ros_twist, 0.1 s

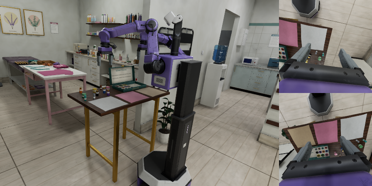R 356 35 405, 0 0 -100, 0 100 0, 94. L 363 444 375, 0 0 -100, 0 100 0, 94. Base. Camera -695 1210 579, 64 -71 -31, -73 -68 7

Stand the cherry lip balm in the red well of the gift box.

right_twist: {linear: {x: 0.000, y: 0.000, z: 0.000}, angular: {x: 0.00, y: 0.00, z: 0.00}}
right_gripper: {position: 0.094}
left_twist: {linear: {x: 0.000, y: 0.000, z: 0.000}, angular: {x: 0.00, y: 0.00, z: 0.00}}
left_gripper: {position: 0.094}
cmd_vel: {linear: {x: 0.022, y: 0.000}, angular: {z: 0.01}}
